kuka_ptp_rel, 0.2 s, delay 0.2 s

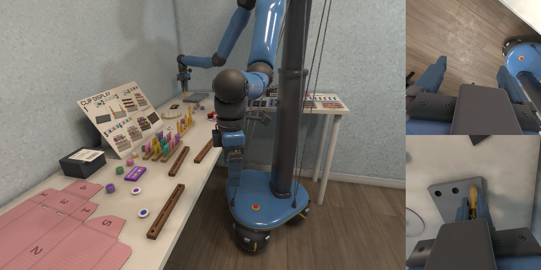R joints 35 26 71 0 -97 -100, 497 -510 103, 0 0 -100, 90 -43 0, 15. L joints 64 27 77 0 -104 -64, 307 677 146, 0 0 -100, 0 -100 0, 94. Torso joints 773. Base. Camera 373 1142 473, 1 -90 -43, -100 3 -7

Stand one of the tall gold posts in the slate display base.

R: GRIP(27.0)
